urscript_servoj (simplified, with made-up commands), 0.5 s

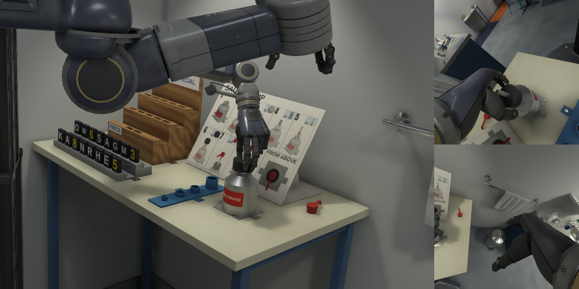R joints 2 111 -73 79 71 -102 73, 490 63 436, 0 0 -100, 100 0 0, 96, tips 15 -12 123, 21 106 124, 4 106 125, -13 107 122, -28 104 102. L joints 64 79 -96 74 118 -76 -85, 469 300 143, -1 1 -100, -4 100 1, 67, tips 15 -6 124, 24 -88 125, 6 -88 125, -10 -41 64, -22 -40 58. Torso joints 629. Base. Camera 68 -1006 589, 23 93 -29, 97 -21 8
right: servoj([0.0362, 1.9393, -1.2785, 1.3868, 1.2426, -1.7743, 1.2798])
right: rq_move(0)
right: set_thumb([0.015, -0.012, 0.123])
right: set_index([0.021, 0.106, 0.124])
right: set_middle([0.004, 0.106, 0.125])
right: set_ring([-0.013, 0.107, 0.122])
right: set_little([-0.028, 0.104, 0.102])
left: servoj([1.1244, 1.3814, -1.6728, 1.2876, 2.0580, -1.3212, -1.4799])
left: rq_move(76)
left: set_thumb([0.015, -0.006, 0.124])
left: set_index([0.024, -0.088, 0.125])
left: set_middle([0.006, -0.088, 0.125])
left: set_ring([-0.010, -0.041, 0.064])
left: set_little([-0.022, -0.040, 0.058])
set_torso([0.629])
set_base([0.000, 0.000, 0.0000])

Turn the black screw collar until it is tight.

right: servoj([0.0369, 1.9365, -1.2804, 1.3863, 1.2409, -1.7716, 1.2789])
left: servoj([1.3362, 1.5330, -1.9015, 1.7045, 1.7635, -0.6418, -0.4474])
left: rq_move(77)
left: set_index([0.023, -0.088, 0.125])
left: set_middle([0.006, -0.089, 0.125])
left: set_ring([-0.010, -0.040, 0.065])
left: set_little([-0.021, -0.040, 0.059])
